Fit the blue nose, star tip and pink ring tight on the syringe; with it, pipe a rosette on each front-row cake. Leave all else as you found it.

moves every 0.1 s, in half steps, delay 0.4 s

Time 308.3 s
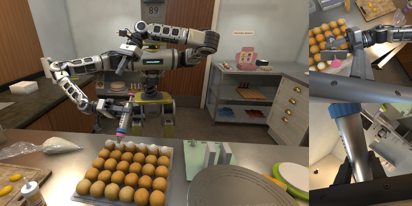C526 R472584397596499473519575564033e372557459 L456550418453577456432500573000e553520435

R500500500404502525500e500512504
R500498498404502527500
R500498500404500527500
R500500500406500527500
R500500500408502525500
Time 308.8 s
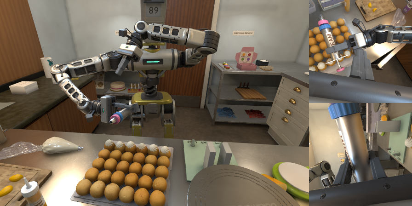C526 R472584397596499473493595471033e371561460 L456550418453577456432500573000e553520435

R500498500416502522500
R506498500432500519500
R530496496461502511500
R559494492488504503500e522516468
R581492488498508502500e534518452
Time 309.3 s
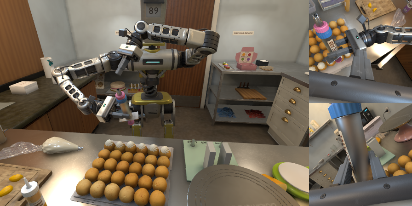C526 R472584397596499473475533409033e371565462 L456550418453577456432500573000e553520435

R593490485500508502500
R599490485502508500500
R599492485502510500500
R600492483500510500500
R600494481500508500500
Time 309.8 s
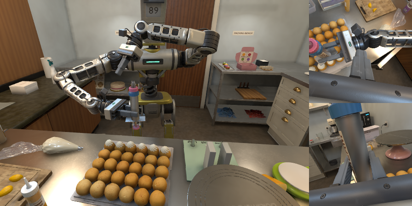C526 R480583395596499471471500404033e376570456 L456550418453577456432500573000e553520435

R600496481500510500500
R600498479500510500500
R600500479502510500500
R600502477502512500500
R598504477500512500500e607536486
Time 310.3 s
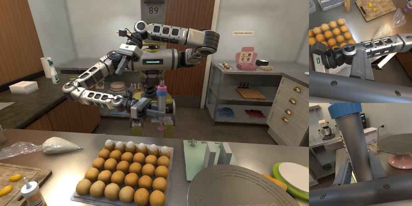C526 R510581390593500463463500407033e394580441 L456550418453577456432500573000e553520435

R594508477500512500500
R588508477500510500500
R580506478500510500500
R568504481502510500500
R557504486502508500500
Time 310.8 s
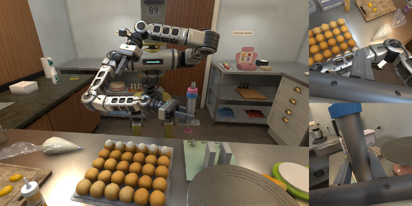C526 R537582385589500454454500411033e421589433 L456550418453577456432500573000e553520435

R547504487500506498500
R537504491
R520502496500502500500
hold
hold
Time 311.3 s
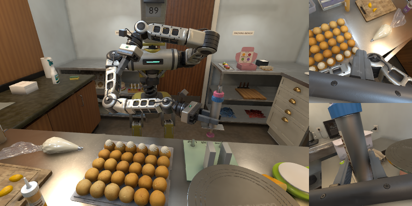C526 R557583380585501447447500415033e445592433 L456550418453577456432500573000e553520435

hold
R497518484
R496534468
R497540464
R496536470
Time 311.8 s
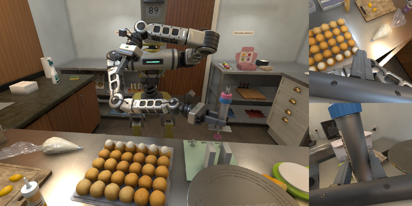C526 R563584378583501444444500417033e451592435 L456550418453577456432500573000e553520435

R496530474
R498524478
R499522488
R500518498
R500514500
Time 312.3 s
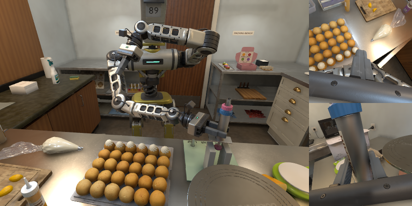C526 R562591371583501445445500417033e453593436 L456550418453577456432500573000e553520435

R500510500
R500506500
R500504500
hold
hold
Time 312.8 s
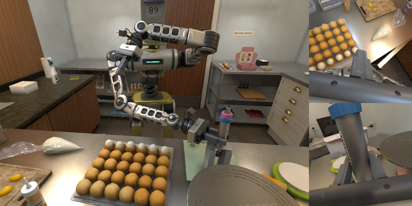C526 R562598368583501445445500417033e456595438 L456550418453577456432500573000e553520435

R500502500500500502537 L500500500500500500536
hold
hold
hold
R492498505
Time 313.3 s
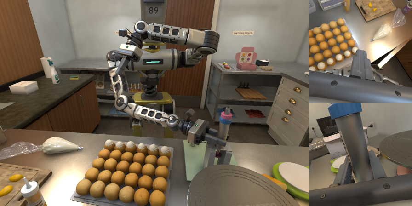C526 R562598368583500445445500417033e457596439 L456550418453577456432500573000e553520435

R475498516
R456498527
R443494536
R439488542
R439482542e425516510
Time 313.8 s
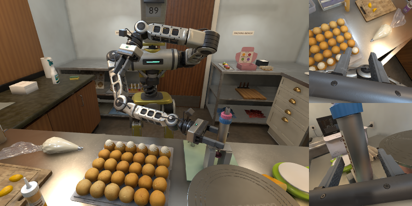C526 R561598369583501445445499417070e456596439 L456550418453577456432500573036e553520435

R443480538e433512511
R449478532e441504508
R460482527e452498504
R466484524
R477488514
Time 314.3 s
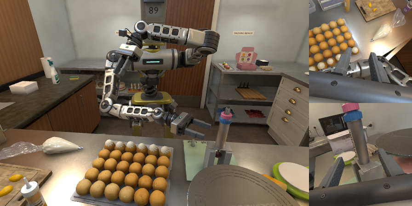C526 R547596378583501444444500417070e436600440 L456550418453577456432500573036e553520435

R489494507
hold
hold
hold
hold
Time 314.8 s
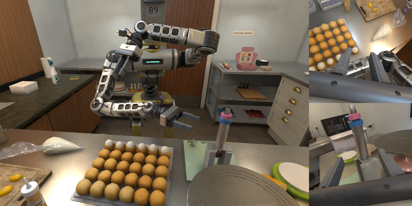C526 R536591385583501445445500417070e424600441 L456550418453577456432500573036e553520435

hold
hold
hold
hold
hold
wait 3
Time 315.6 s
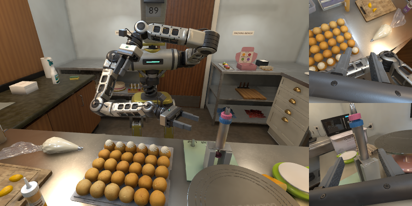C526 R536591385583501445445500417070e423600441 L456550418453577456432500573036e553520435

hold
hold
hold
hold
hold
hold
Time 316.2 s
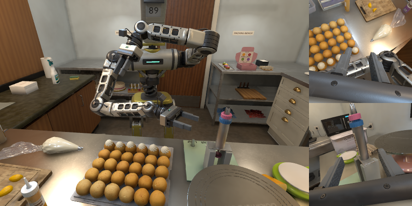C526 R536591385583501445445500417070e423600441 L456550418453577456432500573036e553520435

done
